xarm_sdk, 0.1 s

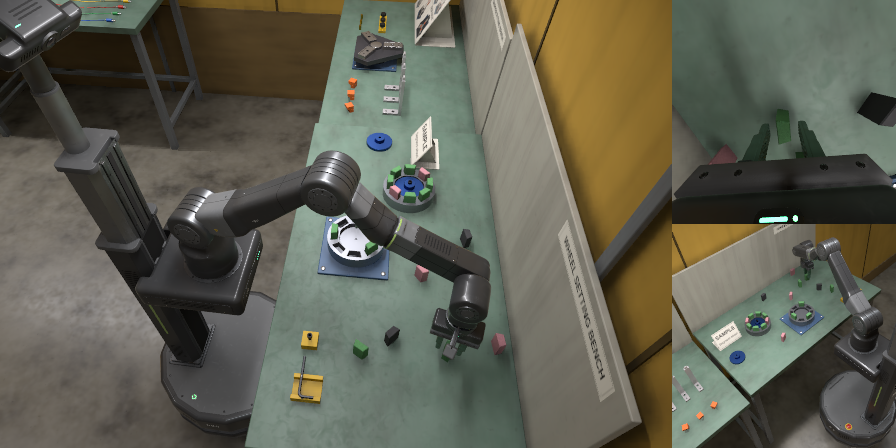R 719 -198 907, 0 0 -100, -97 24 0, 40. Base. Camera 508 -704 1949, -8 63 -77, 99 13 0
arm.set_servo_cartesian([718.8, -197.7, 907.2, -179.8, 0.0, -103.8])
arm.set_gripper_position(309)
base.move(0.0, 0.0, 0.0)

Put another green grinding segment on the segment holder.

arm.set_servo_cartesian([718.8, -198.0, 899.2, -179.7, 0.0, -103.8])
base.move(-0.1, -0.1, 0.0)
